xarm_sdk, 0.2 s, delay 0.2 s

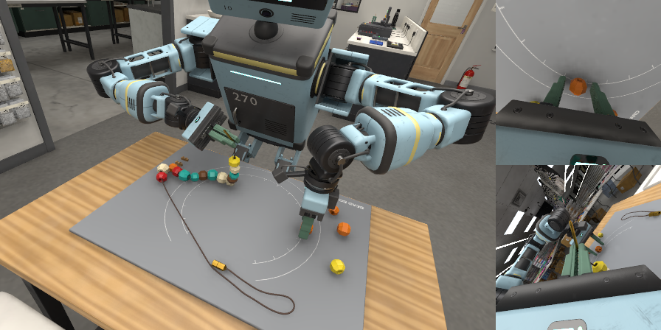R 454 72 160, 28 96 1, 74 -21 -64, 4. L 482 292 24, -1 1 -100, -99 -13 1, 48. Base. Camera 961 307 475, -78 -29 -56, -42 90 11
right.set_servo_cartesian([454.4, 72.0, 160.4, -88.8, -50.1, -17.1])
right.set_gripper_position(27)
left.set_servo_cartesian([482.1, 292.0, 23.9, 179.5, 0.6, -82.8])
left.set_gripper_position(368)
base.move(0.0, 0.0, 0.0)

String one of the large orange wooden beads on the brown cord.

right.set_servo_cartesian([454.4, 72.1, 160.7, -88.8, -50.1, -17.2])
right.set_gripper_position(0)
left.set_servo_cartesian([482.2, 292.0, 18.2, 179.6, 0.6, -82.8])
left.set_gripper_position(7)
base.move(0.0, -0.1, 0.0)
